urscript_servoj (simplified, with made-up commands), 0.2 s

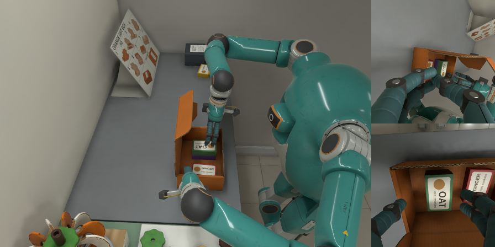R joints 96 39 -65 116 84 -96 6, 389 -16 108, 13 1 -99, 0 100 1, 83, tips 0 -51 145, 12 50 147, -12 50 147. L joints 43 80 -14 100 -54 75 -56, 461 266 185, 12 -76 -64, 10 -63 77, 0, tips 0 6 145, 12 -3 146, -12 -3 146. Torso joints 461. Base. Camera 442 827 920, 3 -74 -67, -100 -5 0
right: servoj([1.6718, 0.6862, -1.1355, 2.0211, 1.4669, -1.6831, 0.0970])
right: rq_move(87)
right: set_thumb([0.000, -0.051, 0.145])
right: set_index([0.012, 0.050, 0.147])
right: set_middle([-0.012, 0.050, 0.147])
left: servoj([0.7456, 1.3944, -0.2399, 1.7403, -0.9414, 1.3136, -0.9803])
left: rq_move(255)
left: set_thumb([0.000, 0.006, 0.145])
left: set_index([0.012, -0.003, 0.146])
left: set_middle([-0.012, -0.003, 0.146])
set_torso([0.461])
set_base([0.000, 0.000, 0.0000])

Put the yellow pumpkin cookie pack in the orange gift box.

right: servoj([1.6357, 0.8328, -1.0878, 2.1699, 1.5193, -1.7040, 0.1399])
right: rq_move(86)
right: set_index([0.012, 0.049, 0.146])
right: set_middle([-0.012, 0.049, 0.146])
left: servoj([0.7473, 1.3945, -0.2409, 1.7410, -0.9424, 1.3136, -0.9784])
left: set_thumb([0.000, 0.005, 0.144])
left: set_index([0.012, -0.001, 0.146])
left: set_middle([-0.012, -0.001, 0.146])
